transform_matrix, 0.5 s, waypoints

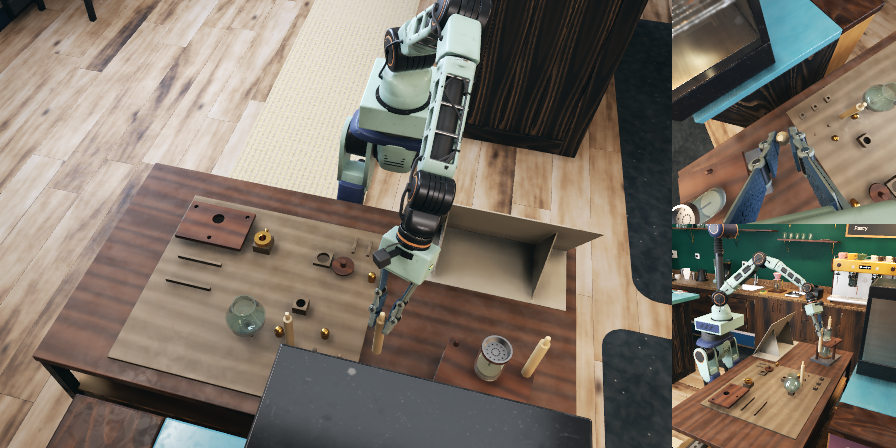R 708 79 1076, 42 -15 -90, -33 -94 0, 18. Base. Camera 1271 115 2060, -61 -14 -78, -25 97 1
matrix: 0.848 -0.327 0.416 0.708 -0.292 -0.945 -0.147 0.079 0.442 0.003 -0.897 1.076; gripper: 0.018
base: 0.000 0.000 0.000

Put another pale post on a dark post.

matrix: 0.894 0.001 0.447 0.747 0.003 -1.000 -0.004 0.272 0.447 0.005 -0.894 1.116; gripper: 0.000
